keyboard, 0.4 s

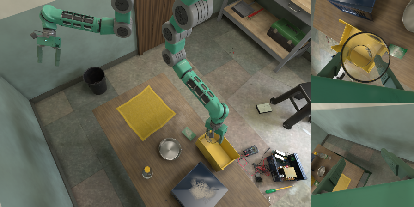R -561 868 691, -13 64 -75, -95 15 29, 104. L 383 1121 349, 15 94 -30, -69 32 65, 75. Base. Camera 2095, 3 89 46, 100 -3 0

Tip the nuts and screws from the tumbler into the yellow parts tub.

L> d86 f14 s1 i5 e6 l13 x12
